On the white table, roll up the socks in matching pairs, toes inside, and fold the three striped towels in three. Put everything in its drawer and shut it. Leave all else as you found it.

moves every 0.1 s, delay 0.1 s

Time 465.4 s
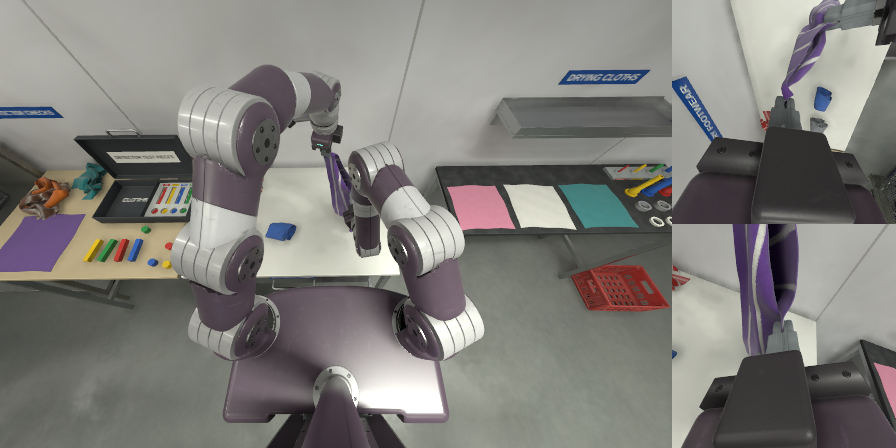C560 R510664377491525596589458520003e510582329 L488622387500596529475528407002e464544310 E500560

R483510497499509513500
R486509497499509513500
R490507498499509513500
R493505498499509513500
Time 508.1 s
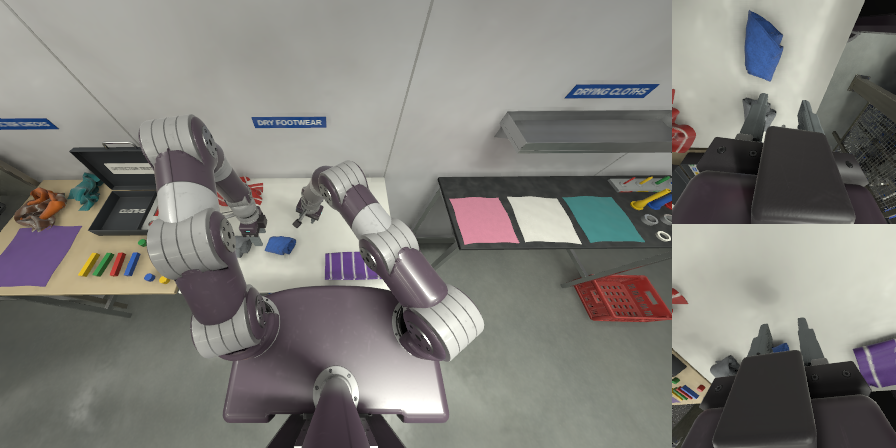C560 R469707378486597517592520467039e500596332 L426686346500600491499491400045e432564327 E500560

R524501501499503490500 L501499499
R521499502500504491500
R517498502501503493500
R513498502501502495500
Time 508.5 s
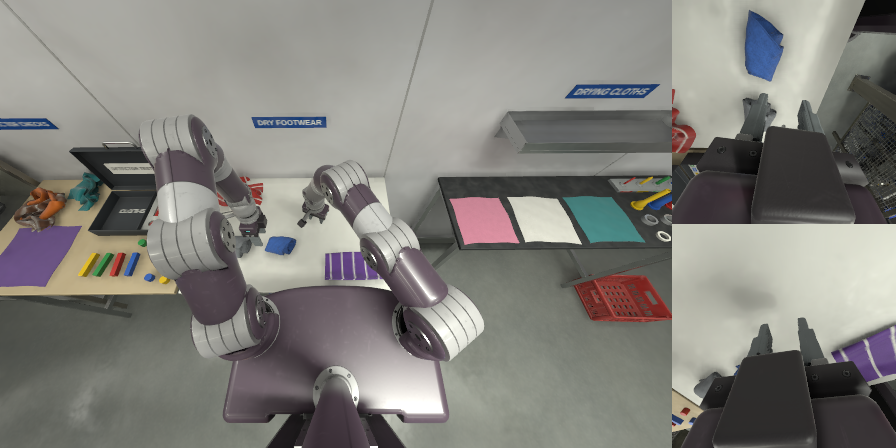C560 R477707379499598517592508463039e500596333 L426686345500600491499491400045e432564326 E500560

R508499501501501497500
hold
hold
hold
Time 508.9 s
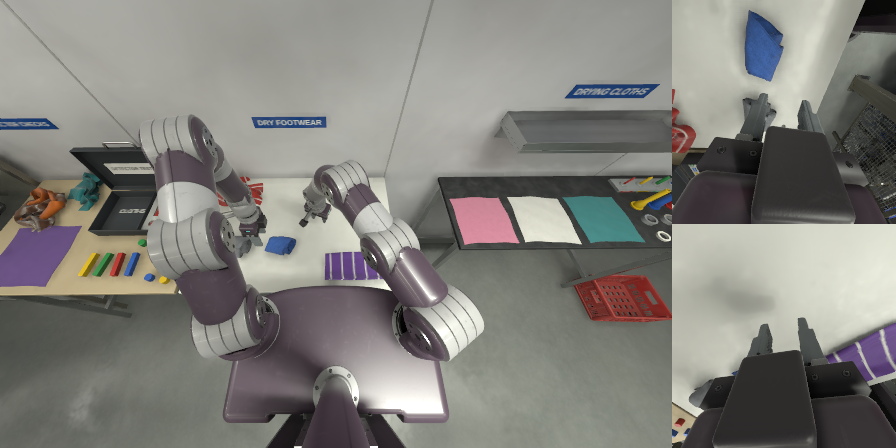C560 R479708380502598518592505462039e501596333 L426686345500600491499491400045e432564327 E500560

R501498499
hold
R502498499
R502498499
R502498499
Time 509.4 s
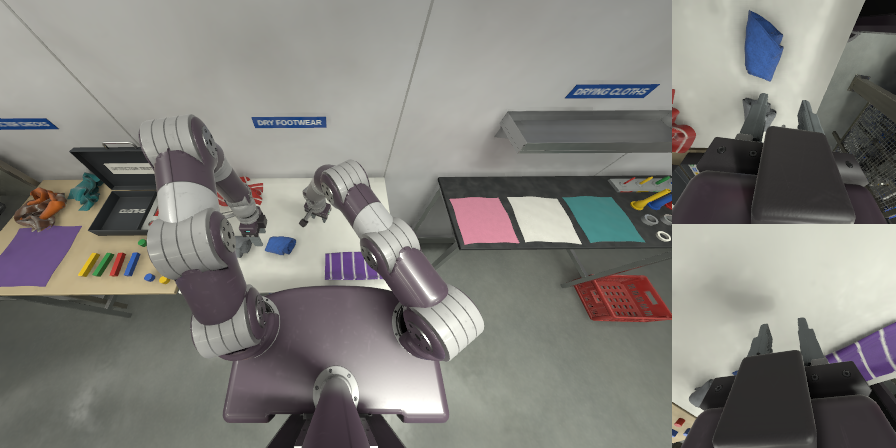C560 R479707380502598518592505462039e501595333 L426686345500600491499491400045e432564327 E500560

hold
hold
hold
B502504500
B506512500
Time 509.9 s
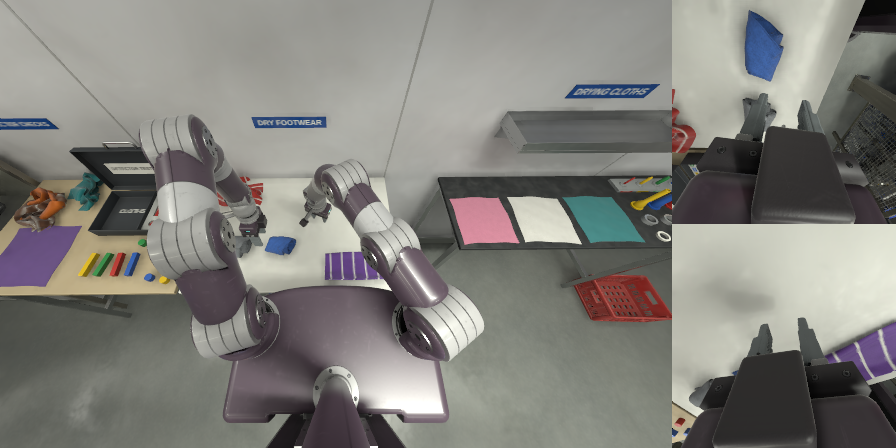C560 R479707380502598518592506462039e500595333 L426686345500600491499491400045e432564327 E500560

B510522500
B514532500
B518541500
B522548501
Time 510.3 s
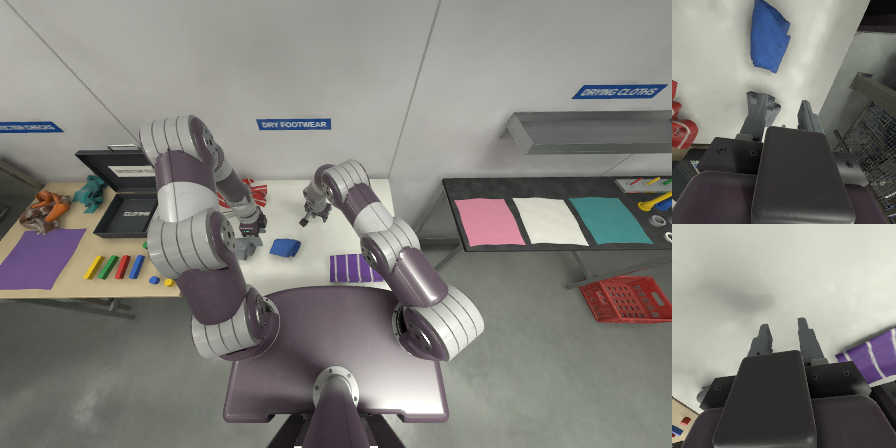C560 R479707380501598518592506462039e497595335 L425685346500600491499491400045e428564328 E500560

B525554501
B527558500
B528561500
B528563501
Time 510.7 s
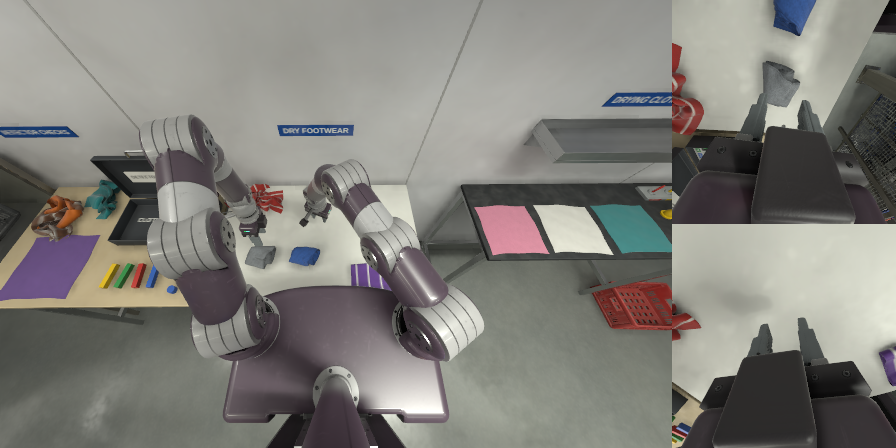C560 R479707380502598518592506462039e497595334 L425686346500600491499491400045e429564328 E500560

B528562501
B527560500
B525555500
B523549500
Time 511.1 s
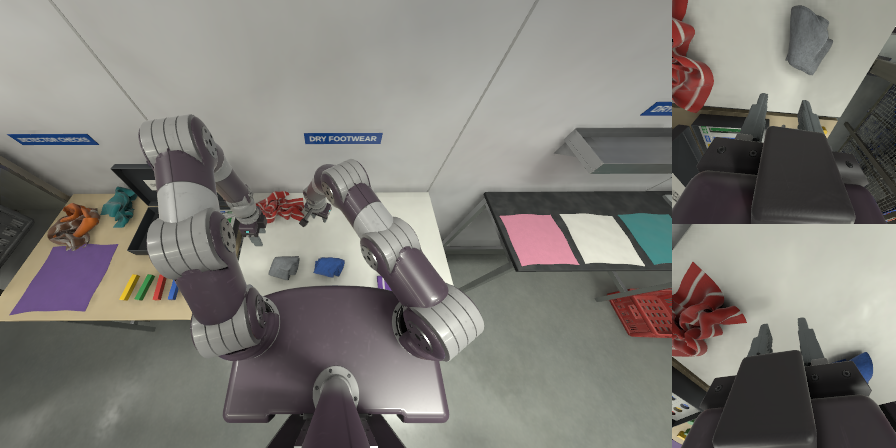C560 R480707380502598518592505462039e499595334 L426686345500600491499491400045e431564327 E500560

B520542500
B515534500
B511525501
B506514501
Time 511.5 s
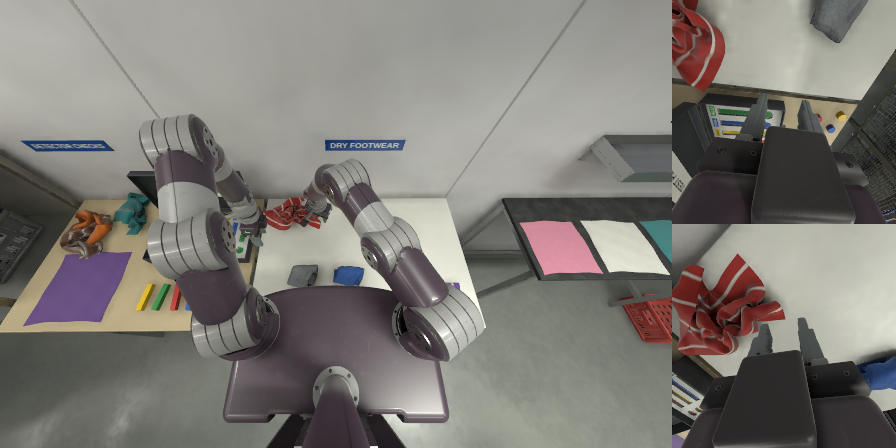C560 R481707379502598518592505462039e501595332 L427686345500600491499491400045e433563326 E500560

hold
hold
hold
hold
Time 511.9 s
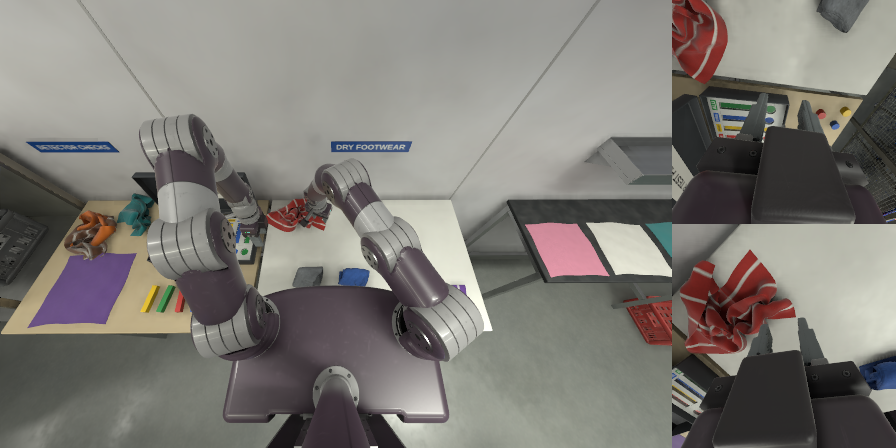C560 R480707380501598518592506462039e501595333 L426686345500600491499491400045e433564327 E500560

hold
hold
hold
hold
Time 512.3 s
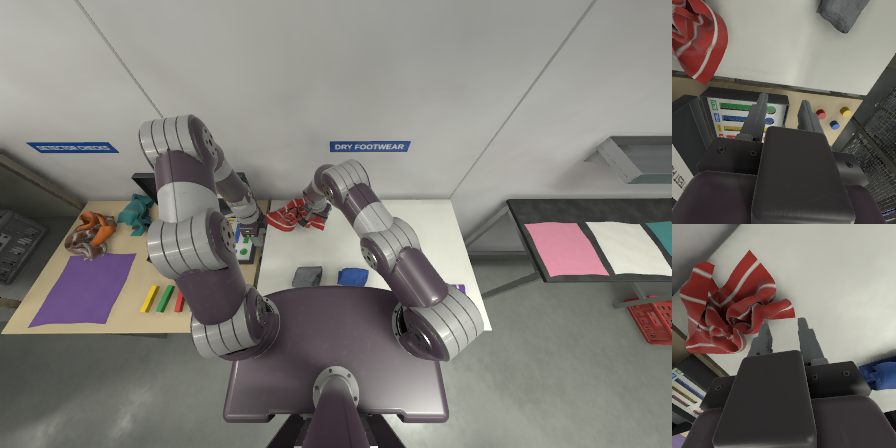C560 R480707380502598518592505462039e501595333 L426686345500600491499491400045e433564326 E500560

hold
hold
R502518498499500500500
R504536498498500501497
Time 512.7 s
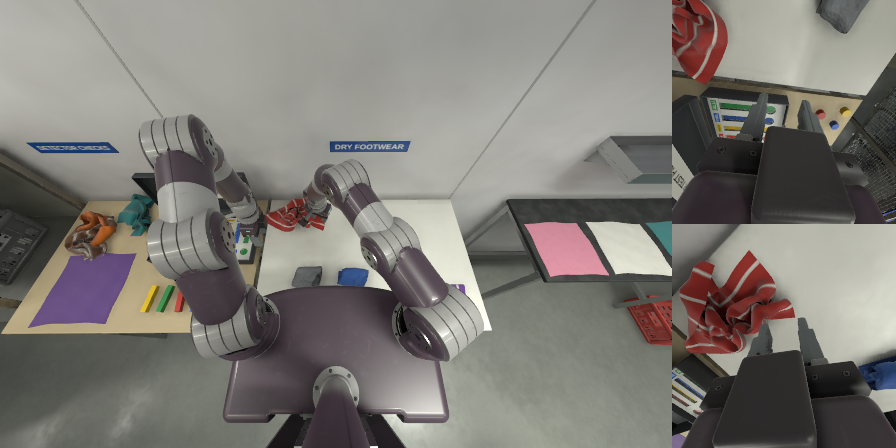C560 R479707380501598518592506462039e500598333 L425686345500600491499491400045e432564327 E500560

R505540498498501501500
R503532499499501501500
R502524498
R502517498
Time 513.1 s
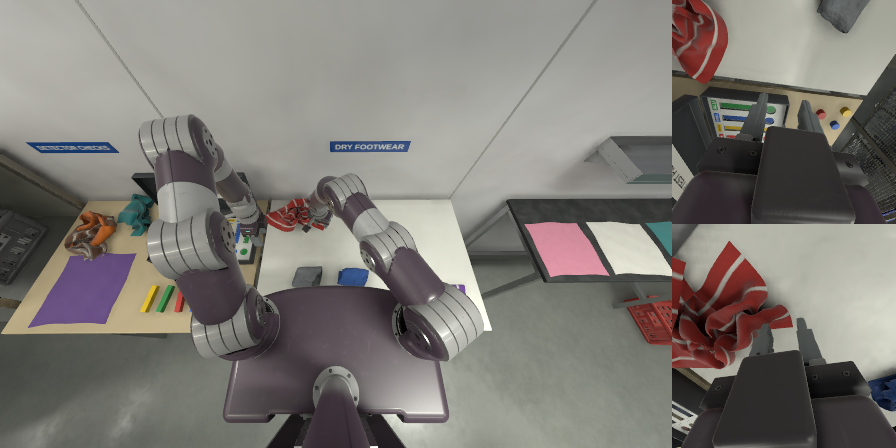C560 R481723379501599515592505461036e501611334 L426686345500600491499491400045e432564326 E500560

R501512499
R501508500
R501504499
hold
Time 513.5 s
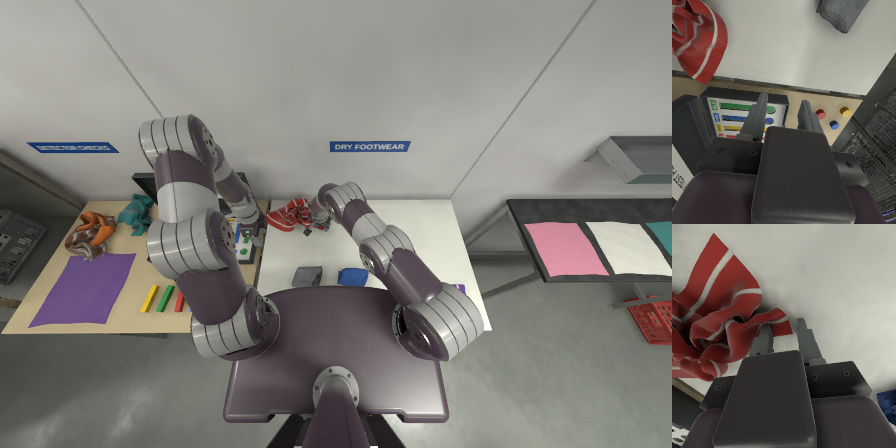C560 R481728379501599515592505461036e502615334 L426686345500600491499491400045e432564327 E500560

hold
R499500500500500501492
R497500501500500501484
R496500501501500502500
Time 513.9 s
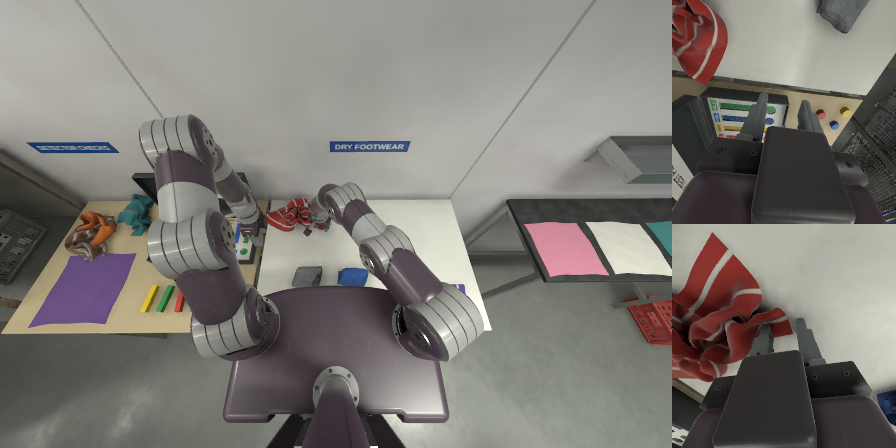C560 R480728380501599515592505461020e501616334 L425686346500600491499491400045e432564327 E500560

R497500501501500502492
R497500501
R497500500501500501495
R497499500
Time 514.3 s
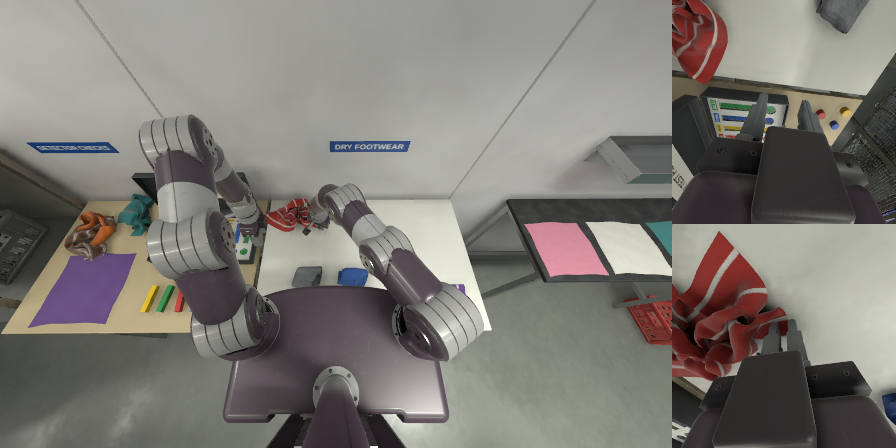C560 R478728380499599516592507461007e501617334 L425686346500600491499491400045e432564327 E500560

R498499500
R499499500500500501495
R499499500
hold
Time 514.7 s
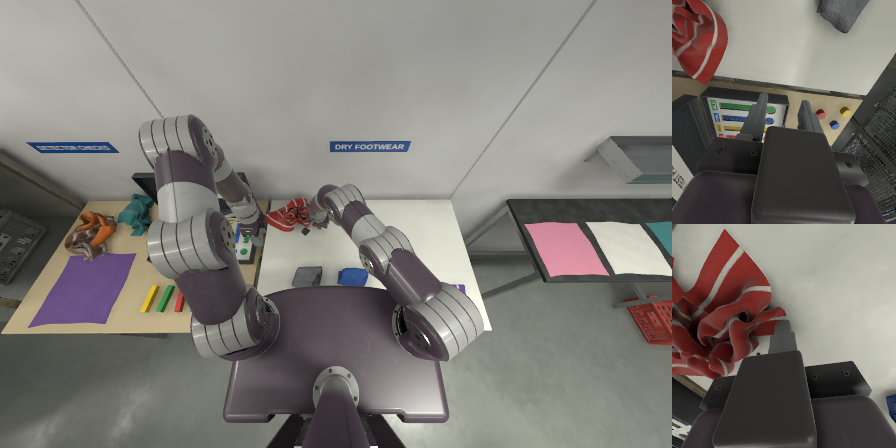C560 R478728381498599516592508461000e501617334 L426686345500600491499491400045e432564327 E500560

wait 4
R501500499
hold
hold
R501493499499500498509
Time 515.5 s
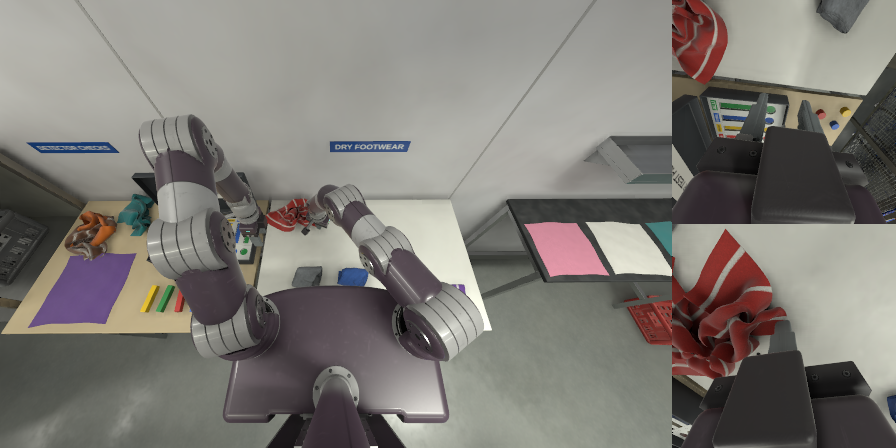C560 R477728381498599516592508461000e501617334 L426686346500600491499491400045e432564327 E500560

R500486499498500496522
R498484500499500496500
R498488500499500496514
R497491500499500497500
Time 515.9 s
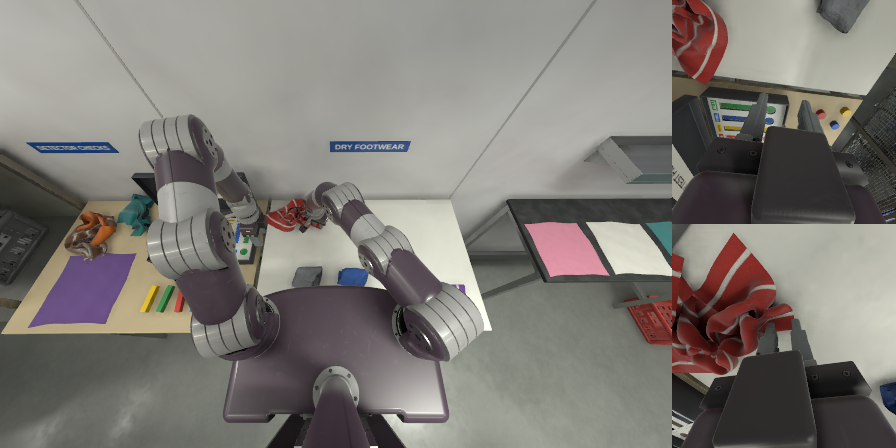C560 R477723381503599514592502461036e500614333 L426686345500600491499491400045e432564327 E500560

R496494501499500498500
R498497500
hold
hold
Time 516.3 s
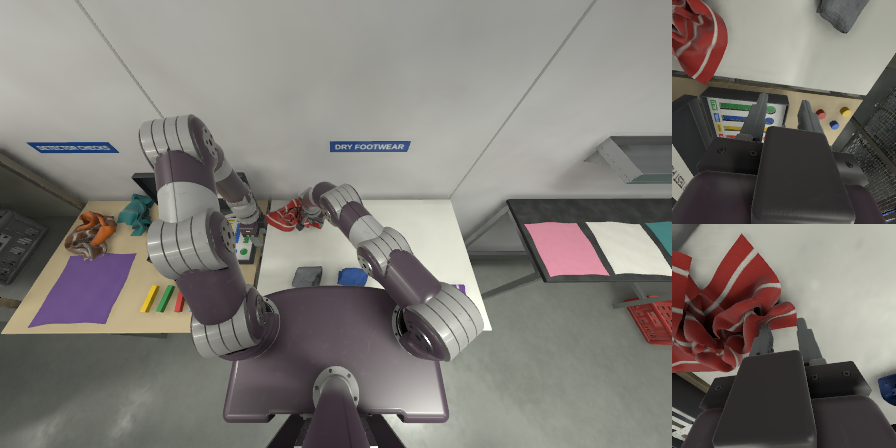C560 R475722381505599513592500461036e499615332 L426686345500600491499491400045e432564326 E500560

hold
R502503499
R503508499
R504510498501500501500
R504510498
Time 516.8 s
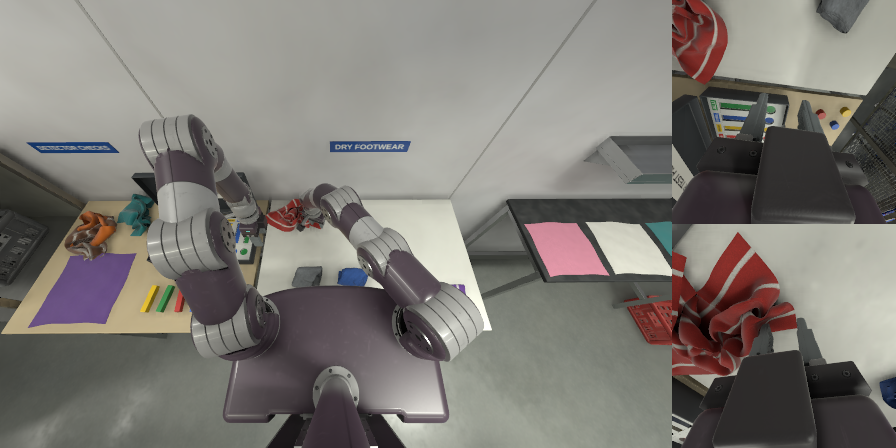C560 R476725381505599513592501461036e499618333 L426686345500600491499491400045e432564327 E500560

R504510498
R504509498500500501500
R503505499
hold
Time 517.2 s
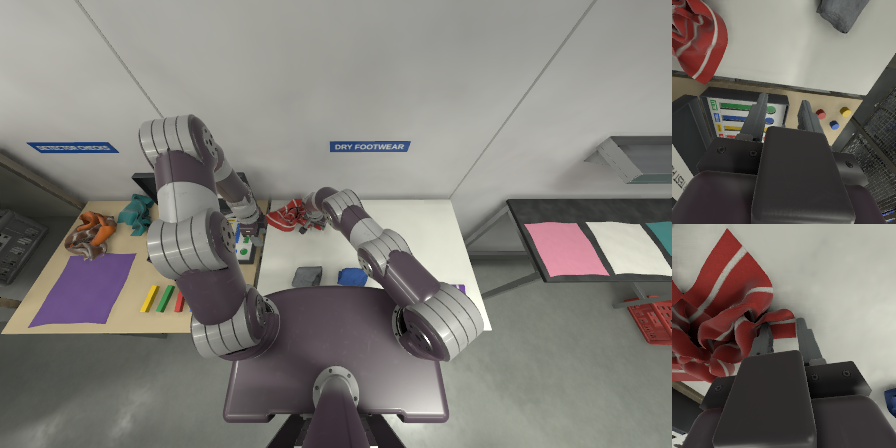C560 R477728381504599513592502461036e500620333 L426686345500600491499491400045e432564327 E500560

hold
R500501499500500500496
R499501499500500500490
R499501499
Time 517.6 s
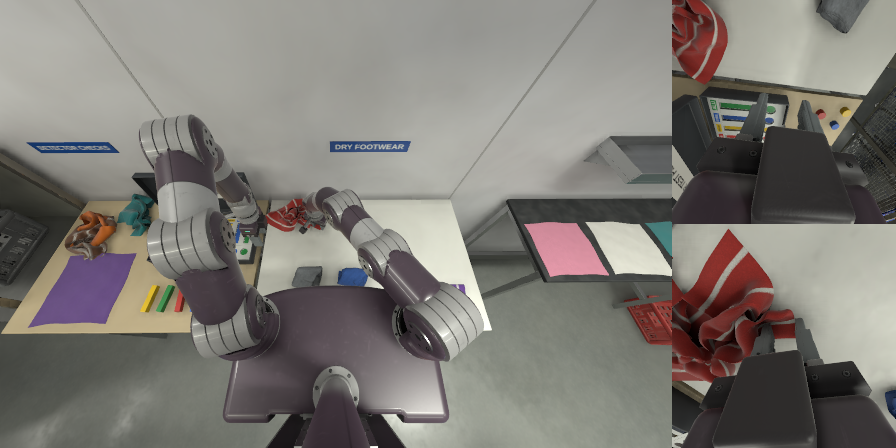C560 R477728382503599514592502461026e500621333 L426686346500600491499491400045e432564327 E500560

R499501499500500499494
R498501499
R498501499500500500493
R498501500
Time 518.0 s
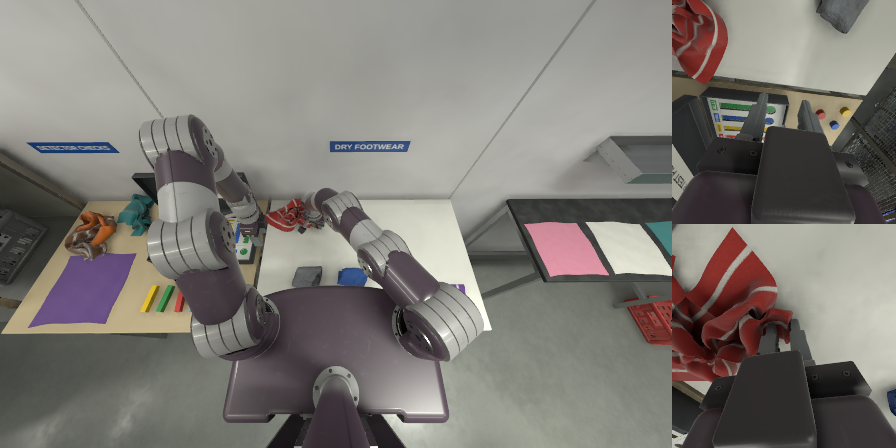C560 R475728382504599514592502461013e500622332 L426686346500600491499491400045e432564327 E500560

R498501500500500500496
hold
R499501499500500500495
R498501500
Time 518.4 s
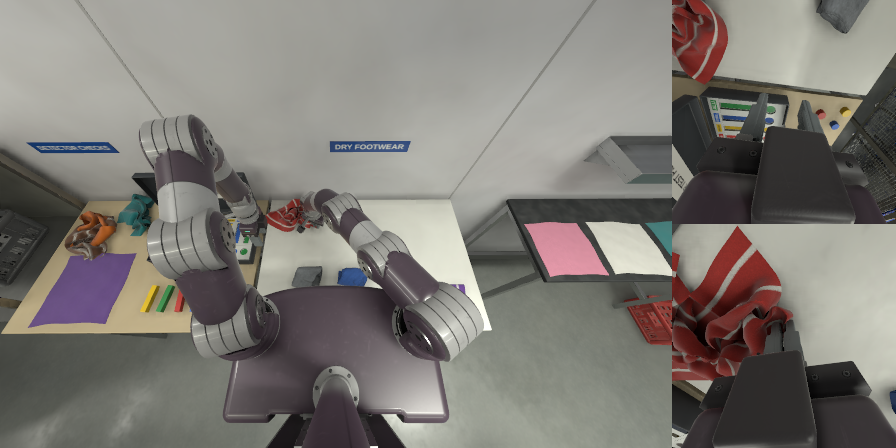C560 R474728383504599513592502461003e500623332 L426686346500600491499491400045e432564327 E500560

R498501500
R499501499
hold
hold
hold
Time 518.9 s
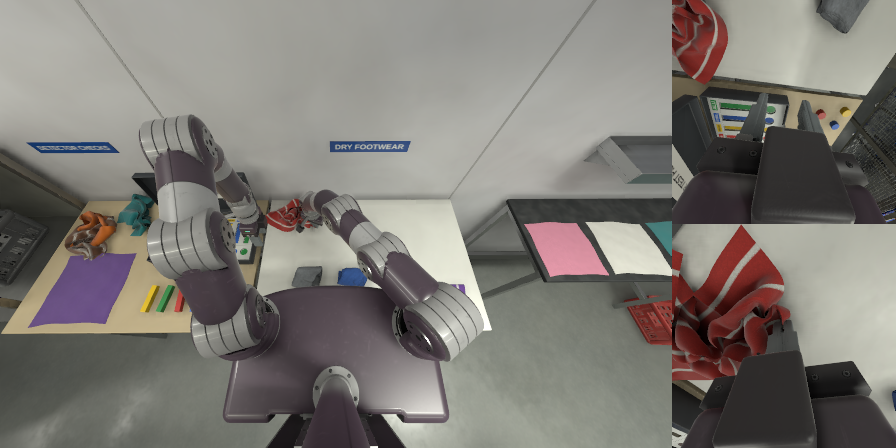C560 R474728383504599513592502461003e499624332 L426686346500600491499491400045e432564327 E500560

R506494495499497500500
R512488491498494500500
R515483490497492500500
R517483489496492500500
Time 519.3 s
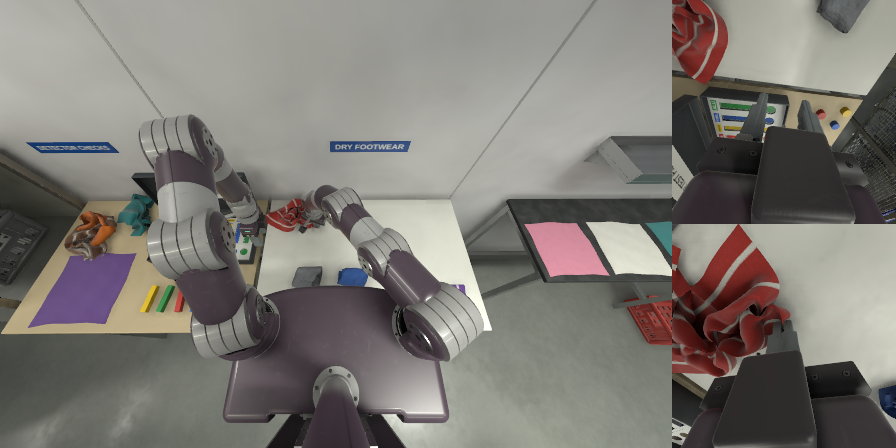C560 R478724380503599512595501468003e500615333 L426686345500600491499491400045e433564326 E500560

R517485489496492500500
R517489488497492500500
R518491488497491500500
R519493488498490500500
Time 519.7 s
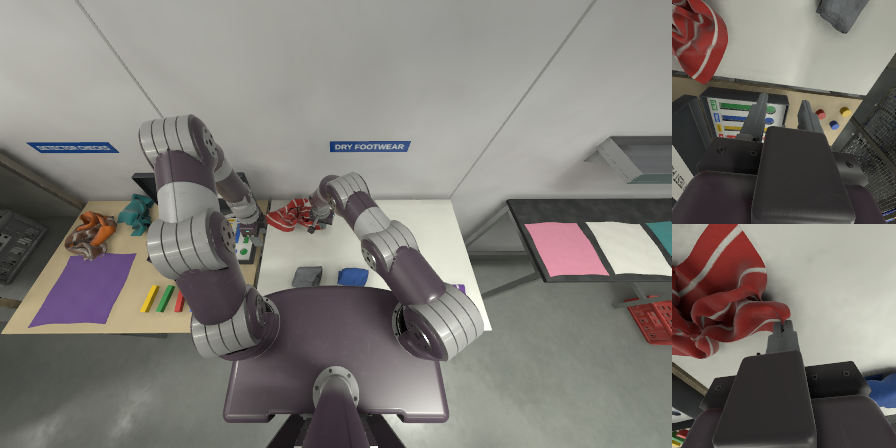C560 R484720376501600507598501480003e503606335 L426686345500600491499491400045e432564327 E500560

R520494488498489500500
R520494488499489499500
R521495487499489499500
R522495487499489499500
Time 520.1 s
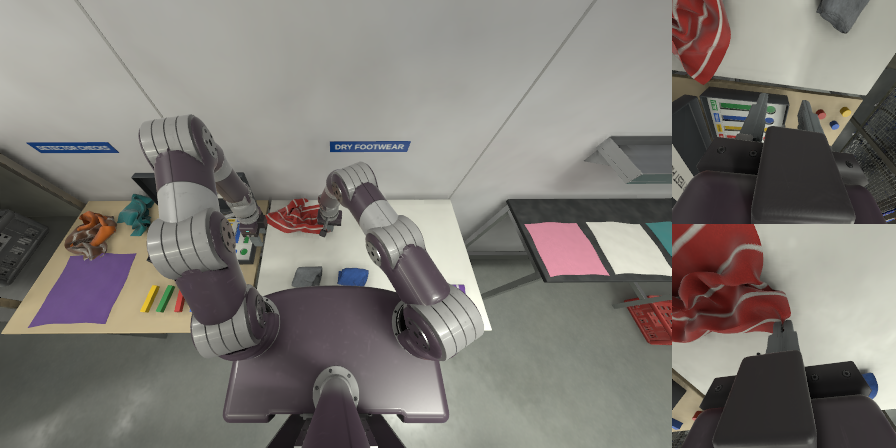C560 R492717371500600506600500496003e507599337 L426686345500600491499491400045e432564327 E500560

R522495487498489499500
R523496487498490500500
R523496487499490500500
R524497486499489499500
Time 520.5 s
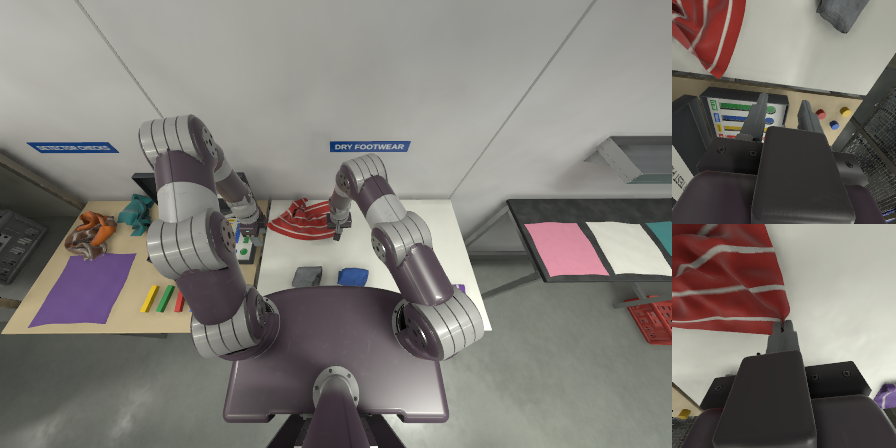C560 R501716365499600504599500511003e512594338 L425686345500600491499491400045e432564327 E500560

R525497486499489499500
R526497486498489499500
R526498485498489499500
R527498485499489500500
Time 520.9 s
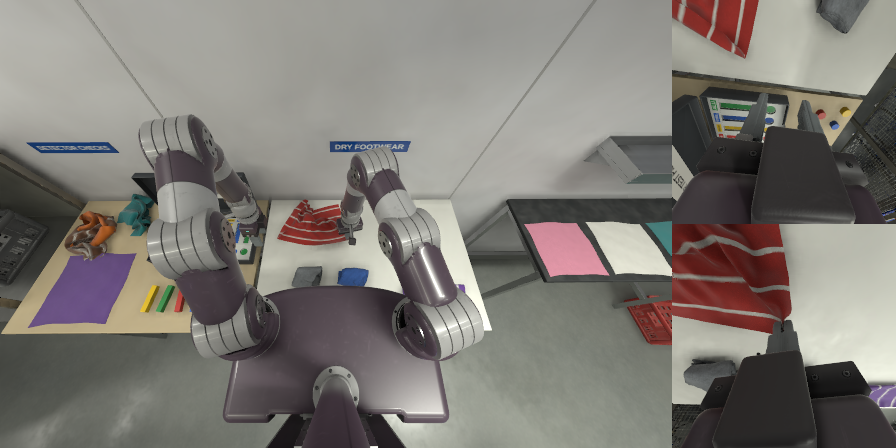C560 R512715360500600502596500528003e518591339 L425686345500600491499491400045e432564327 E500560

R528499485499489500500
R526499486499490499500
R517499490499494499500
hold
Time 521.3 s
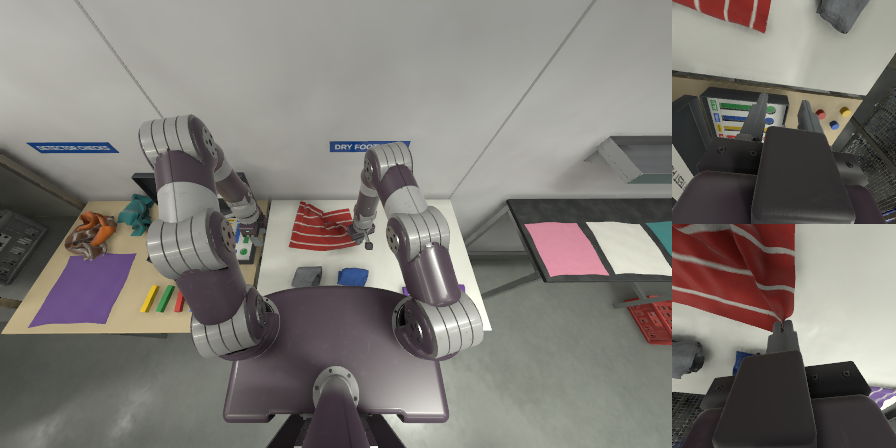C560 R521715354500600501592500540003e524589340 L425686345500600491499491400045e432564327 E500560

hold
hold
hold
hold
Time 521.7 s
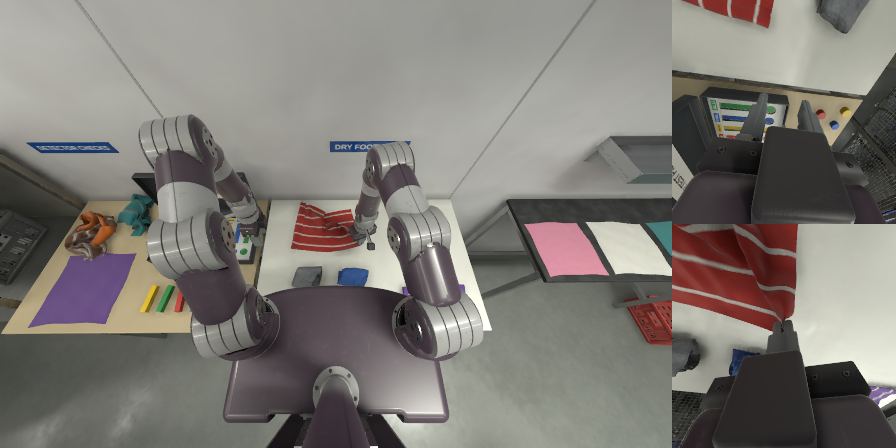C560 R521715354500600500592500540003e524589340 L425686345500600491499491400045e432564327 E500560

hold
B499494500
B497483500
B495471500
B493461500
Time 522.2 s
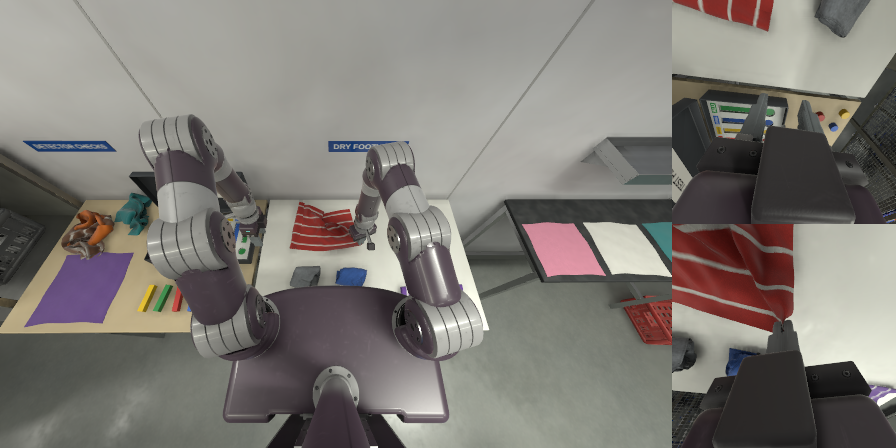C560 R523715354501600500592499540003e528589340 L427686345501600491499491400045e435564326 E500560

B492451500
B490443500
B489438500
B489435500
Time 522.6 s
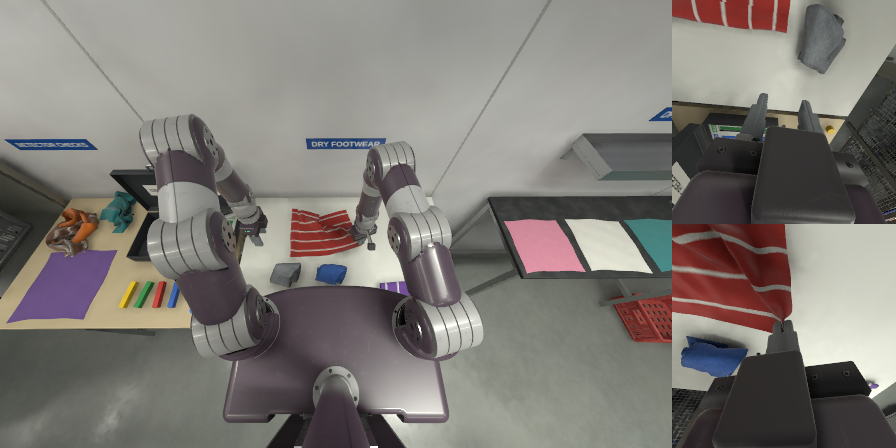C560 R522715354500600500592500540003e525589340 L426686345500600491499491400045e433564326 E500560

B489434499
B489436499
B490440500
B491446500
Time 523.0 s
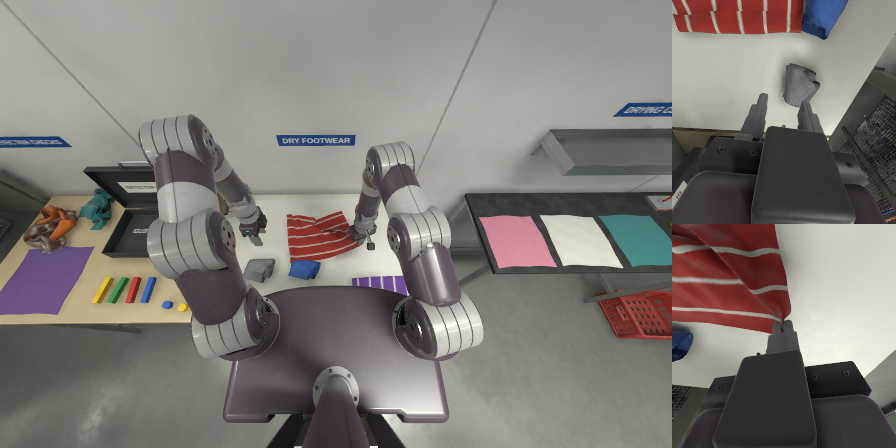C560 R521715354500600500592500540003e523589341 L425686346500600491499491400045e431564327 E500560

B492454500
B494464500
B496476500
B498488500
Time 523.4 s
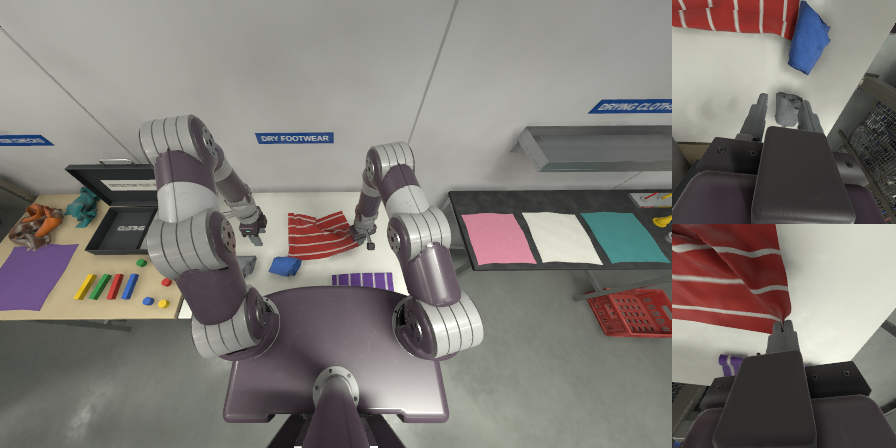C560 R520715355500600500592500540003e522589341 L424685346500600491499491400045e430564327 E500560

hold
hold
hold
hold
